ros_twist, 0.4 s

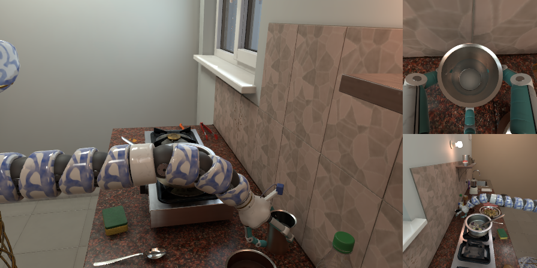R 863 519 857, 48 45 -75, 32 -89 -33, 73, tips 0 -45 146, 39 23 146, -38 22 146. Camera 1021 -138 1403, -50 78 -37, 84 55 3

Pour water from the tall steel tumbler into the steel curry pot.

twist: {linear: {x: -0.021, y: -0.022, z: 0.011}, angular: {x: -0.10, y: 0.11, z: 0.00}}
gripper: {position: 0.047}
thumb: {thumb_x: 0.000, thumb_y: 0.026, thumb_z: -0.003}
index: {index_x: -0.030, index_y: -0.019, index_z: -0.007}
middle: {middle_x: 0.034, middle_y: -0.020, middle_z: -0.008}
